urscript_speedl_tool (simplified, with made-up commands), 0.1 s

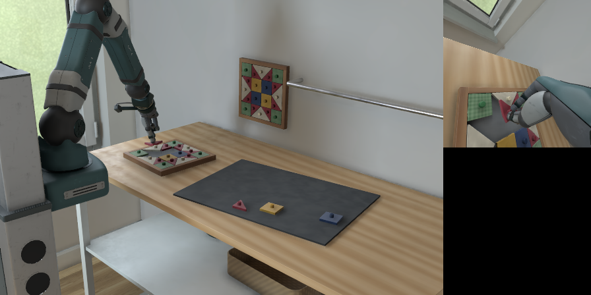R -247 639 1862, 14 99 -6, 13 4 99, 0, tips 15 36 124, 16 54 126, 7 43 68. Base. Camera 710, 0 34 94, 100 0 0

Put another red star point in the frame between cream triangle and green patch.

speedl(in_tool([0.033, 0.013, 0.024, 0.00, 0.00, 0.00]), a=5)
rq_move(255)
set_thumb([0.000, 0.000, 0.000])
set_index([0.000, 0.000, 0.000])
set_middle([0.000, 0.000, 0.000])
set_base([0.000, 0.000, 0.00])
